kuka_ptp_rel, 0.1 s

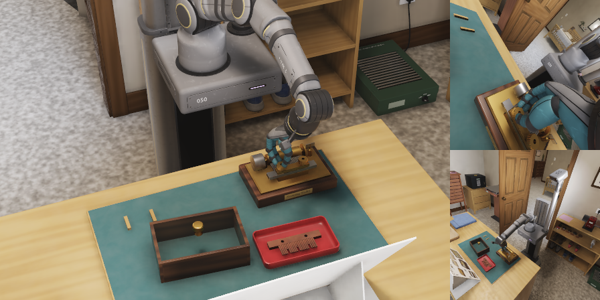R joints -18 57 -20 55 8 98 163, 518 38 97, 12 3 -99, -94 -32 -12, 11, tips 12 30 103, 20 53 105, 6 54 105. Torso joints 558. Base. Camera 1693 -472 1221, -73 23 -65, 33 94 -3

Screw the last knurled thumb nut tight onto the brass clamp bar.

GRIP(13.9)
SET_thumb({thumb_x -0.6, thumb_y -1.5, thumb_z 0.5})
SET_index({index_x -0.1, index_y 1.3, index_z 0.0})
SET_middle({middle_x 0.1, middle_y 1.4, middle_z 0.4})
